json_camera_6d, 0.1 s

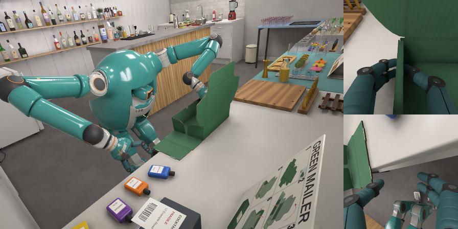R -117 188 842, 70 50 51, -51 85 -13, 64, tips 0 -42 145, 12 40 146, -12 40 146. L 254 -28 1035, 69 70 -19, -63 46 -62, 5, tips 0 11 144, 12 -12 146, -12 -11 145. Base. Camera 1326, -11 -88 -47
{"right": {"position": [-0.117, 0.188, 0.842], "rotation": [0.498, 0.172, -0.850, -0.515, 0.847, -0.130], "gripper": 0.064, "thumb": [0.000, -0.042, 0.145], "index": [0.012, 0.040, 0.146], "middle": [-0.012, 0.040, 0.146]}, "left": {"position": [0.254, -0.028, 1.035], "rotation": [0.345, -0.546, -0.764, -0.635, 0.464, -0.618], "gripper": 0.005, "thumb": [0.000, 0.011, 0.144], "index": [0.012, -0.012, 0.146], "middle": [-0.012, -0.011, 0.145]}, "base": [0.000, 0.000, 0.000]}

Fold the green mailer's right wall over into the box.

{"right": {"position": [-0.100, 0.202, 0.861], "rotation": [0.434, 0.202, -0.878, -0.518, 0.854, -0.060], "gripper": 0.065, "thumb": [0.000, -0.042, 0.145], "index": [0.012, 0.040, 0.146], "middle": [-0.012, 0.040, 0.146]}, "left": {"position": [0.256, -0.021, 1.040], "rotation": [0.336, -0.552, -0.763, -0.633, 0.468, -0.617], "gripper": 0.001, "thumb": [0.000, 0.003, 0.140], "index": [0.012, -0.003, 0.142], "middle": [-0.012, -0.004, 0.143]}, "base": [0.000, 0.000, 0.000]}
